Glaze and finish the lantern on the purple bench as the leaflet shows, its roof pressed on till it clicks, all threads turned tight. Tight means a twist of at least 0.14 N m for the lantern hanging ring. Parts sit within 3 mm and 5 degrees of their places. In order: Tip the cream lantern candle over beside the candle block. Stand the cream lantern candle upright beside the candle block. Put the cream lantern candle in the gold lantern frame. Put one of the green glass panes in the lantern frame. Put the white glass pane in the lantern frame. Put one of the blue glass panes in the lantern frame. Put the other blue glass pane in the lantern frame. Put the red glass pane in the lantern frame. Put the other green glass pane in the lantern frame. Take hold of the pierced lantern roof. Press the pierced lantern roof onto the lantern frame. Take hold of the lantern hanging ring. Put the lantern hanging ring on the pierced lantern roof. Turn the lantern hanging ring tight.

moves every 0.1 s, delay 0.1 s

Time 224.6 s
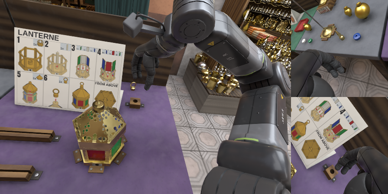C539 R511556340500600500453500588049t515515624i524578625m506579625r490540566l479539559e593540331 L371565233500600500572500430048t515485625i524422626m506422625r490459566l478461559e402542142 E454530

R503521534500495500500
R503525543500494500500
R503528549500494501500
R503528549501494501500
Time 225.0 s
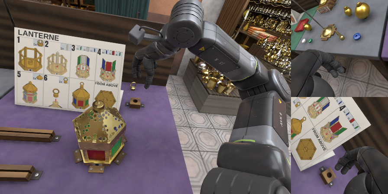C539 R511565355501600499447501585049t515515624i524578625m506579625r490540566l479539559e597547329 L371565233500600500572500430048t515485625i524422626m506422625r490459566l478461559e402542142 E454530

R503529549501493501500
R503529549501493500500
R501529549501494500500
R499529549501495500500
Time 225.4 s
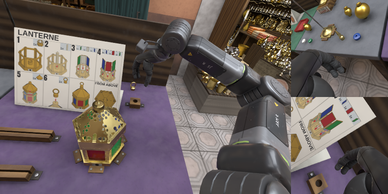C539 R512575372500600499440501580049t515515624i524578625m506579625r490540566l479539559e598550329 L371565233500600500572500430048t515485625i524422626m506422625r490459566l478461559e402542142 E454530

R495529548501496501500
R491529547501497501500e480494513
R488527543e476492515
R487524538e474492514
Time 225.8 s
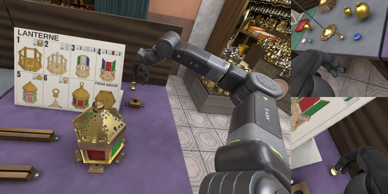C539 R510587391500600499436501577049t515515624i524578625m506579625r490540566l479539559e592549333 L371565233500600500572500430048t515485625i524422626m506422625r490459566l478461559e402542142 E454530

R488518528
R491511518
R495505509
R499501503
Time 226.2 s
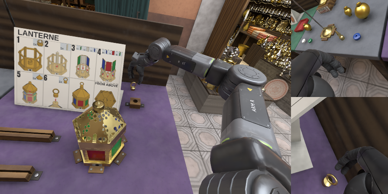C539 R505596404500600499435501576049t515515624i524578625m506579625r490540566l479539559e583547337 L371565233500600500572500430048t515485625i524422626m506422625r490459566l478461559e402542142 E454530

hold
hold
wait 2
R499498499
hold
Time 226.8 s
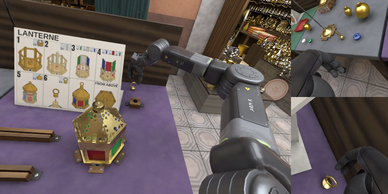C539 R505596405500600500436500576049t515515624i524578625m506579625r490540566l479539559e582547338 L371565233500600500572500430048t515485625i524422626m506422625r490459566l478461559e402542142 E454530

hold
hold
R499507504
R497518509t500503500i500497500m500497500
R497529508t500505500i500495500m500495500
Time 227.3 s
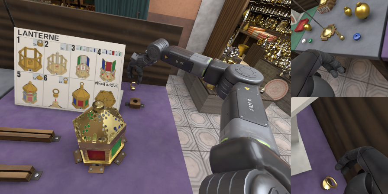C539 R504597405500600500435500576049t515515624i524578625m506579625r490540566l479539559e582547338 L371565233500600500572500430048t515485625i524422626m506422625r490459566l478461559e402542142 E454530

R499532503t500505500m500495500
R501527499501499500500t500505500i500495500m500495500
R501519499t500504500i500495500m500495500
R501510499t500504500i500495500m500495500
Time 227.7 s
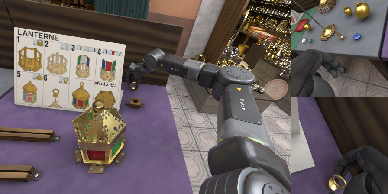C539 R504609407500600500435500576038t515520624i524573625m506573625r490540566l479539559e579550339 L371565233500600500572500430048t515485625i524422626m506422625r490459566l478461559e402542142 E454530

R500503499t500504500i500495500m500495500
Rt500504500i500495500m500495500
Rt500505500i500495500m500495500
Rt500505500i500495500m500494500
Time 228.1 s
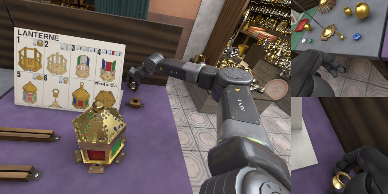C539 R504612407500600500435500576026t515526625i524566625m506566626r490540566l479539559e579551339 L371565233500600500572500430048t515485625i524422626m506422625r490459566l478461559e402542142 E454530

Rt499505500i500495500m500494500
Rt499500500i500495500m500500499
Rt500504499i499499500m500497499
Rt501511497i499498499m500495498r500501498l500500499
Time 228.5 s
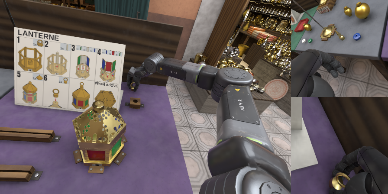C539 R504612407500600500435500576021t515527625i524562626m506563626r490540566l479539559e579551339 L371565233500600500572500430048t515485625i524422626m506422625r490459566l478461559e402542142 E454530

Rt501513497i499497499m500494498r500500497l500500497
Rr500500497
Ri499495498m500493497r500500497
Rr500500497l501501498
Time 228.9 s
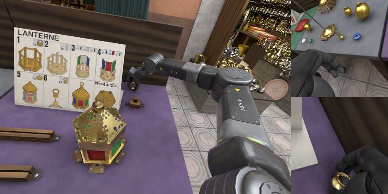C539 R504612407500600500435500576019t515529625i524562626m506563626r490540563l479540557e579551339 L371565233500600500572500430048t515485625i524422626m506422625r490459566l478461559e402542142 E454530

R500493499r500500497l501501498
R501483499
R503472492t501512497r500500497l500500498
R507466481
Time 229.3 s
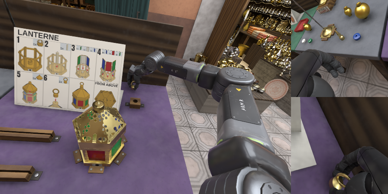C539 R504608407500600500435500576019t515528625i523562625m507563626r490540560l479540554e580550339 L371565233500600500572500430048t515485625i524422626m506422625r490459566l478461559e402542142 E454530

R512465470t501513497l500500498
R515465462t501515496i499494499m499492498r500501498l500501498
R514465456499501500500t501516495i499493498m499492497
R510466454499502500500
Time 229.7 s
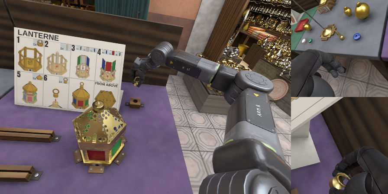C539 R509595395500600501435499576019t515529625i524562625m506563626r491540557l479541552e589550334 L371565233500600500572500430048t515485625i524422626m506422625r490459566l478461559e402542142 E454530

R503466454499503499500r499502499l500501499
R496466453500505499500m500491497
R490466453500506500500
R488466453499507500500e495489501
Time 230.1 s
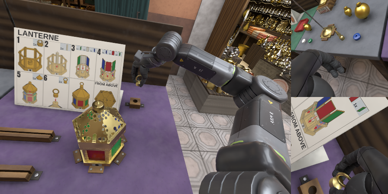C539 R509582377500600501439499580018t515529624i524561625m506563626r490542556l478542551e596551330 L371565233500600500572500430048t515485625i524422626m506422625r490459566l478461559e402542142 E454530

R487466453499507500500e490483504
R486466453499507499500
R486467453499507499500
R486467453499507500500
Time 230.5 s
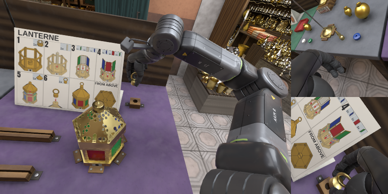C539 R503567356500600501448500586018t515529624i524561625m506563626r490542556l478542551e592543332 L371565233500600500572500430048t515485625i524422626m506422625r490459566l478461559e402542142 E454530

R485468453499507500500
R483471452499507500500e472465505
R479477451500507500500e466461503
R474485451500507500500e460460502
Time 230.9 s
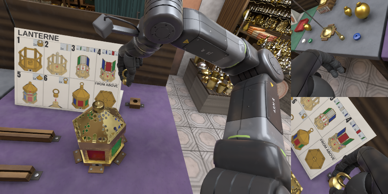C539 R496556338499600501457499590018t515529624i524561625m506563626r490542556l478542551e581530334 L371565233500600500572500430048t515485625i524422626m506422625r490459566l478461559e402542142 E454530

R472493453499507499500e455462500
R472497456499506500500e454465497
R478502465499505500500e462474496
R485505477
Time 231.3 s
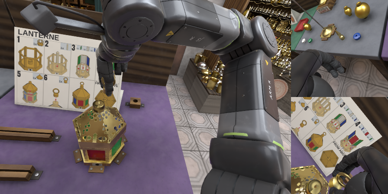C539 R487555322500600500465500593018t515529624i524561625m506563626r490542556l478542551e568519334 L372565233500600500572500430048t515485625i524422626m506422625r490459566l478461559e402542143 E454530

R494506489499502500500
R499503496
hold
hold
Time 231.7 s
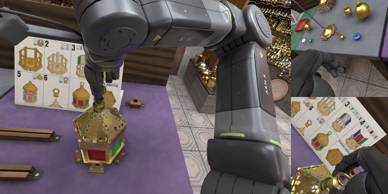C539 R484557318500600500467500594018t515529624i524561625m506563626r490542556l478542551e561515333 L372565233500600500572500430048t515485625i524422626m506422625r490459566l478461559e402542142 E454530

hold
hold
hold
R502500501
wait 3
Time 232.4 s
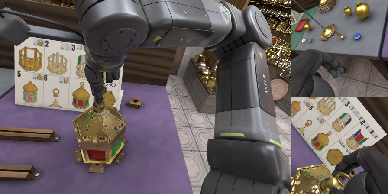C539 R484557318500600500467500594018t515529624i524561625m506563626r490542556l478542551e561515333 L372565233500600500572500430048t515485625i524422626m506422625r490459566l478461559e402542142 E454530

R500501499502500498500
R499504498503500497500
R498506498
R500506499
R501504500
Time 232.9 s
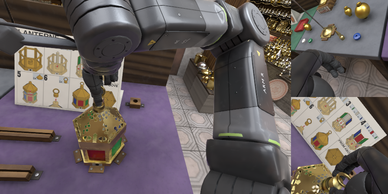C539 R483559318503600502467499594018t515529624i524561625m506563626r490542556l478542551e559515333 L372565233500600500572500430048t515485625i524422626m506422625r490459566l478461559e402542142 E454530

hold
hold
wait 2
R502500500
R502500500500505499500t501515496m500490495r500501500
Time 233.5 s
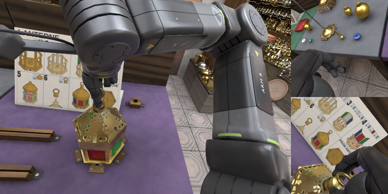C539 R483560318503600502467499594018t515529624i524562625m506563626r490542556l478542551e558515334 L372565233500600500572500430048t515485625i524422626m506422625r490459566l478461559e402542142 E454530

R502500500500514499500
R501501500500530500500e476478488
R502501500500546500500e468468480
R502500500500554500500e464463472
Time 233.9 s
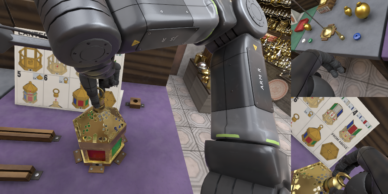C539 R483560318504600501494499600018t515529624i524561625m506563625r490543556l478542551e554511332 L371565233500600500572500430048t515485625i524422626m506422625r490459566l478461559e402542142 E454530

R502500501500557500500e465472475
R503500501500557500500
R503500500500557500500e471492488
R503500500500556500500
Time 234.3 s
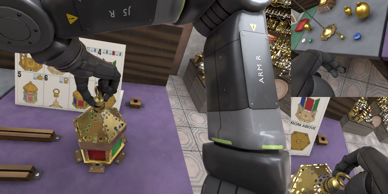C539 R484560318503600498573499569018t515529624i524561625m506563625r490543556l478542551e538500322 L372565233500600500572500430048t515485625i524422626m506422625r490459566l478461559e402542143 E454530

R503500500500556500500e482497492
R503500500500557500500
R503500499500555500500i499494498m499491497
R503500499500546500500
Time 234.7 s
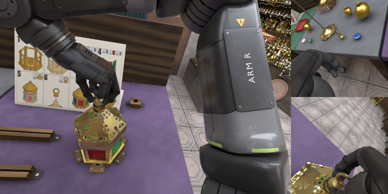C539 R484560318501600497600499507018t515529624i524561625m506562625r490543556l478542551e534499320 L372565233500600500572500430048t515485625i524422626m506422625r490459566l478461559e402542142 E454530

R503500499499534500500
R503500499499520500500
hold
hold
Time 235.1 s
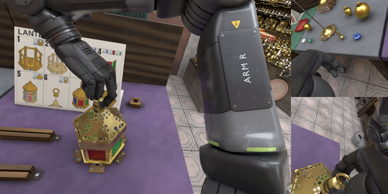C539 R484560318500600496594499466018t515528625i524561625m506562625r490543556l478542551e534500321 L372565233500600500572500430048t515485625i524422626m506422625r490459566l478461559e402542142 E454530

hold
R502500499500500501500t500508498i499497499m500496498
R502500499500501501500t499500500i500499500m500499500
Rt500499500i500501500m500501500
R502500500500497500500t500499500i500502500m500502500
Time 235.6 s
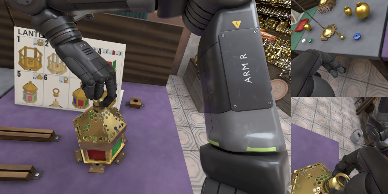C539 R484560318499600496594499465020t515526625i524561625m506562626r490543556l478542551e534500321 L372565233500600500572500430048t515485625i524422626m506422625r490459566l478461559e402542142 E454530

R501500500500490500500t500499500i500503500m500503500e496498497
R501500500501482500500t500498500i500503500m500503500
R501499500501468500500t500497499i500505500m500506500r500498503l500498503
R501499500501455500500i500505501r500497504l500499503e498498498
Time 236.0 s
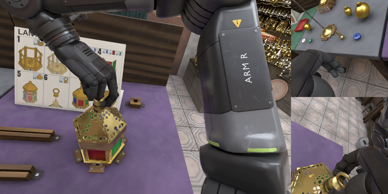C539 R484560318500600497598499481026t515524625i524564625m506565626r490543556l478542551e534499320 L372565233500600500572500430048t515485625i524422626m506422625r490459566l478461559e402542142 E454530

R500499500500448500500t500500499r500498507l501498506
R500499500500447501500t500501500i500502500m501501500l500499503e509498501
R500499500500447501500r500500504l500500503
R501498500501447501500r500500502l500500502
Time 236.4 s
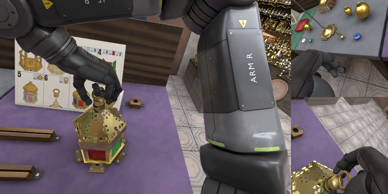C539 R484561318502600498587500550031t515524624i524569625m506570625r490540563l478540556e535499321 L372565233500600500572500430048t515485625i524422626m506422625r490459566l478461559e402542143 E454530

R501499499501448500500r500500502e525505509
R501499499501447500500r500500502
R501499499500447500500l501500501e536512513
R502499499500448501500
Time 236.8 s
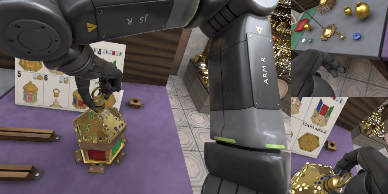C539 R484560318502600500522500597031t515524624i524569625m507569625r490540566l478540558e548503326 L372565233500600500572500430048t515485625i524422626m506422625r490459566l478461559e402542143 E454530

R502499499500447501500
R502499500500448500500l500499501e547530516
R502500500499448500500
R502499500499447500500
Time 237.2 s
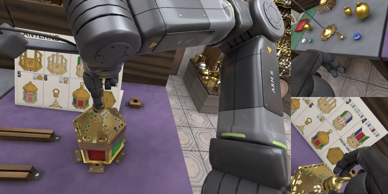C539 R483560318501600501460500592031t515524624i524569625m507569625r490540566l479539559e561511331 L371565233500600500572500430048t515485625i524422626m506422625r490459566l478461559e402542142 E454530

R502499500499447501500
R502499500499448501500t500502500i500498500m500497500e535538505
R502499500499456501500t500504500i500496500m500495500
R501499500499466501500t500504500i500496500m500495500
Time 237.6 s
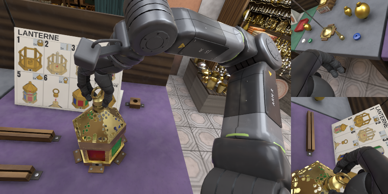C539 R484560318500600501410500543028t515525624i524568625m507568626r490540566l479539560e577526334 L371565233500600500572500430048t515485625i524422626m506422625r490459566l478461559e402542142 E454530

R501499500499481500500t500504500i500495500m500494500
R501500499499494500500t500504500i500495500m500499500
R501499499500501500500t499499500i500498500
R501499499500504500500t500504499i499499499m500497498r500500499
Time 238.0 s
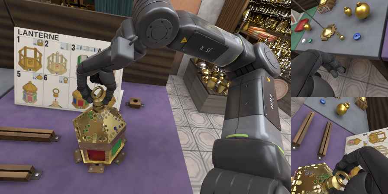C539 R484560318500600500402500521021t515528625i524564626m507564626r490540566l479539560e581532335 L371565233500600500572500430048t515485625i524422626m506422625r490459566l478461559e402542142 E454530

R501499499500512500500t501510497i499497498m500493497r500500497l501500498
R501500499500522500500
R501499499500537500500i499496499r500500497l501500497e485475496
R501499499500549500500m499494498r500500497l501500497
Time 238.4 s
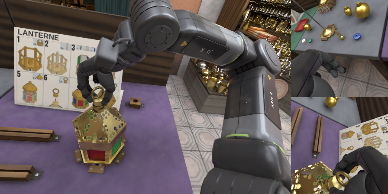C539 R484560318500600500409500541020t515529624i524564625m507564625r490540564l479539558e579530335 L372565233500600500572500430048t515485625i524422626m506422625r490459566l478461559e402542142 E454530

R501499499500557500500i499495499m499493498r500500497
R501499499500558500500t502510498i499494499r500500497l500500498e454455488
R501499500501559500500t502511497m500492497r500500497l500500498
R501499500501559499500t502512497i499494498l500500498e447460481
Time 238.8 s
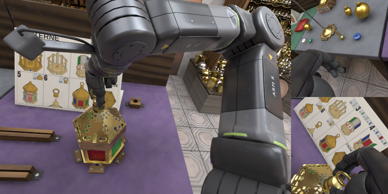C539 R484560318500600499463500593019t515529624i524563625m506563625r490540560l479539555e566515332 L371565233500600500572500430048t515485625i524422626m506422625r490459566l478461559e402542142 E454530

R501499500500559499500r500501497l500501498
R501499499500559500500e453476481
R502499500500559500500l500501499
R502499500500559500500e464489485
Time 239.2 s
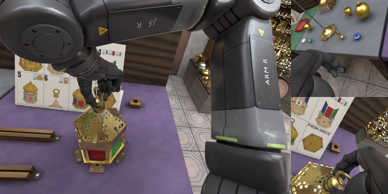C539 R484560318500600500551500586019t515529624i524563625m507563625r490541557l479540552e543501323 L371565233500600500572500430048t515485625i524422626m506422625r490459566l478461559e402542143 E454530

R502499500500559500500r499501499l500501499
R502499500501559500500e477496491
R502499500500558500500
R502499500500557500500r500502499l500501499e490500497
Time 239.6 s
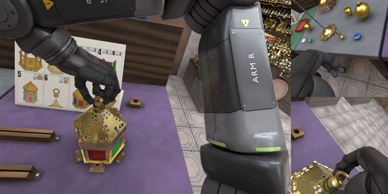C539 R484560318500600500598500522019t516529624i524563625m507563625r490542556l478541551e534499320 L372565233500600500572500430048t515485625i524422626m506422625r490459566l478461559e402542142 E454530

R502499500500549500500
R502498500500539500500
R502499500500522500500
Rt501511497i499496499m499495498
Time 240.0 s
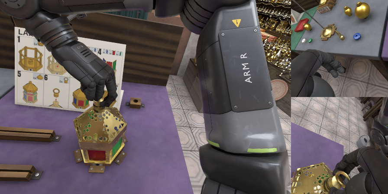C539 R484560318500600500595500469019t515529624i524563625m506563625r490543556l478542550e533499320 L372565233500600500572500430048t515485625i524422626m506422625r490459566l478461559e402542142 E454530

Rt501513496i499495499m499494498
R502499499500500501500
hold
hold
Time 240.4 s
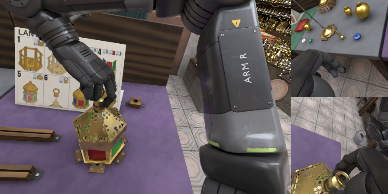C539 R484560318500600500594500466019t515529624i524563625m506562625r490543556l478542550e533499320 L372565233500600500572500430048t515485625i524422626m506422625r490459566l478461559e402542142 E454530

R502498499500500500500t501507498i500497499m500497499
R502498499500501500500t500501500i500501500m500501500
Rt500499500
R501499500500498500500t500499500i500502500m500502500
R501499500500491500500t500499500i500502500m500503500
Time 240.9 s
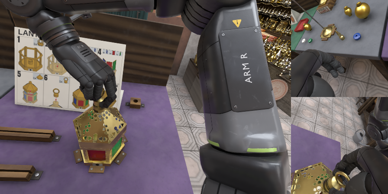C539 R484560317500600500594500465022t516527624i524564625m506563625r490543556l478542550e534499320 L372565233500600500572500430048t515485625i524422626m506422625r490459566l478461559e402542142 E454530

R501500500500482500500t500498500i500503500m500503500e497499498
R502500500500468500500i500503500m500503500
R502499500500456500500m500503500r500499501l500500501e501498499
R501499500500449500500i500502500r500498504l500498504
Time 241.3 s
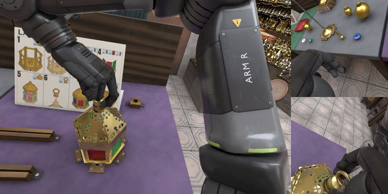C539 R484560318500600500599500489027t515525624i524567625m506566625r490543556l478542550e533499320 L372565233500600500572500430048t515485625i524422626m506422625r490459566l478461559e402542142 E454530

R501499500500448500500l501497504e510500502
R501500500500448500500r500499506l501499503
R501499500500448500500m501501500l501500502
R501498500500447500500r500500504l500500502e527505510
